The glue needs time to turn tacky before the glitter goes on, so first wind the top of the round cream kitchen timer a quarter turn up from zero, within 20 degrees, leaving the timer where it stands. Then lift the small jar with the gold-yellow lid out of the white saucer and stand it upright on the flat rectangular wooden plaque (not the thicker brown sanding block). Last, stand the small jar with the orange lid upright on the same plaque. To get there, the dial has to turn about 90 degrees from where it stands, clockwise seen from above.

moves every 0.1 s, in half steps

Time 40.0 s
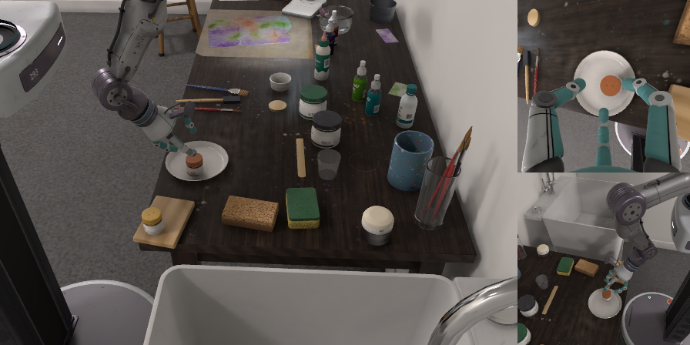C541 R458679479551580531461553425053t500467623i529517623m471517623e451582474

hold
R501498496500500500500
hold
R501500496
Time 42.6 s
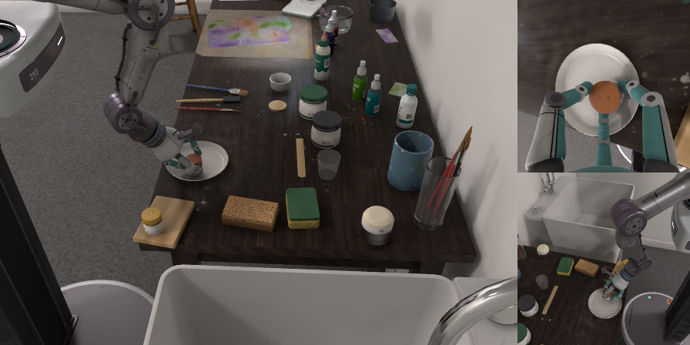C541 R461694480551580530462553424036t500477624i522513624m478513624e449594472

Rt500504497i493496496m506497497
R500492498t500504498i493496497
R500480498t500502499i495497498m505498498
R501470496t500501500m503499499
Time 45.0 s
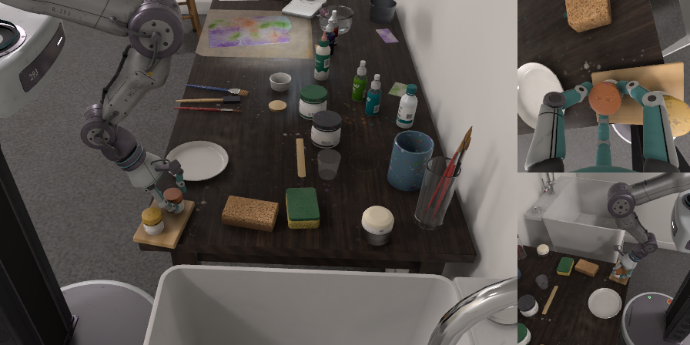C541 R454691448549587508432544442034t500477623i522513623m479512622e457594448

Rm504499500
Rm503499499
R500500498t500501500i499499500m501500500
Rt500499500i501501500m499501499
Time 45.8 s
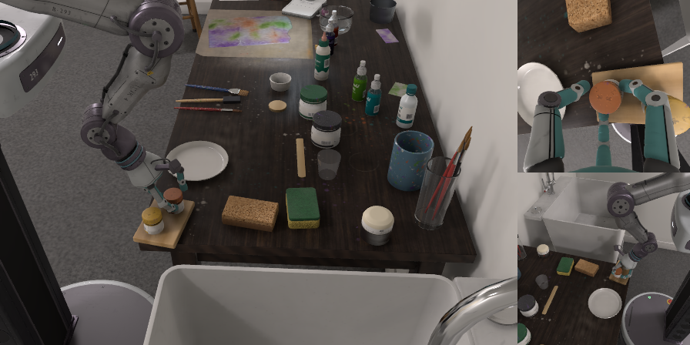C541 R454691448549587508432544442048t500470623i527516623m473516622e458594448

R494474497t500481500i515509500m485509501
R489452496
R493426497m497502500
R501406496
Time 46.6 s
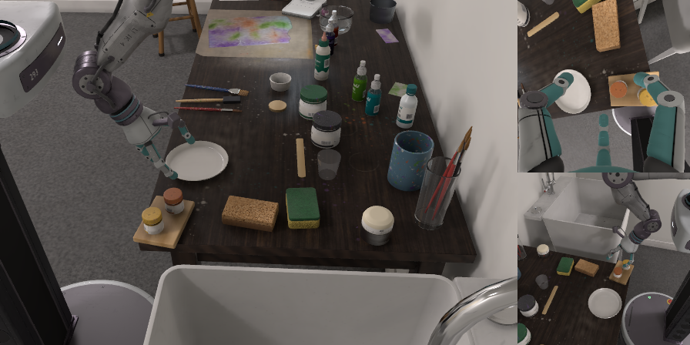C541 R457663449549587508432544442084t500451623i542524623m458524623e462567449

R513468498
hold
hold
hold
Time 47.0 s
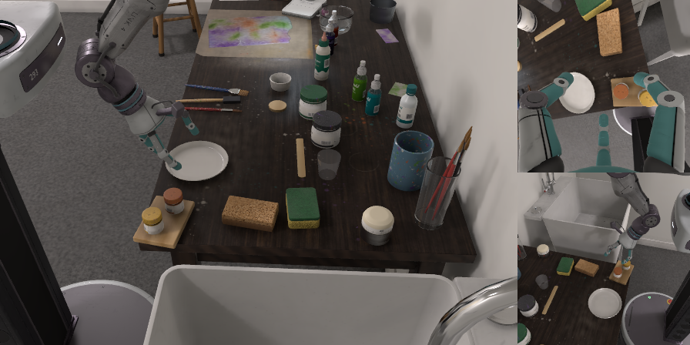C541 R459659449549587508432544442084t500451623i542524623m458524623e461561449

hold
hold
hold
hold
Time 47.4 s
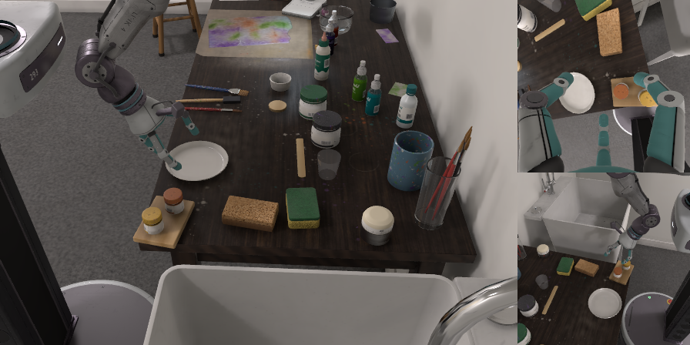C541 R459659449549587508432544442084t500451623i542524623m458524623e461561449

hold
hold
hold
hold
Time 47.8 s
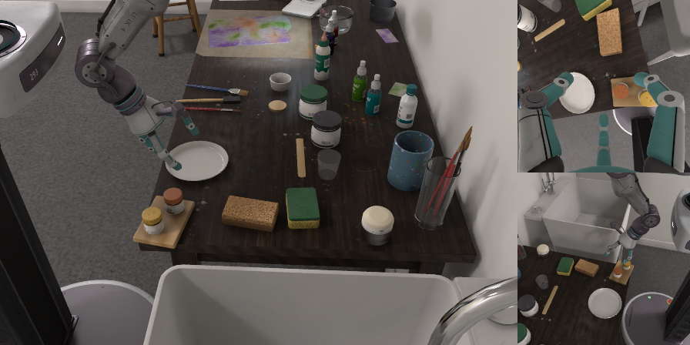C541 R459659449549587508432544442084t500451623i542524623m458524623e461561449

done
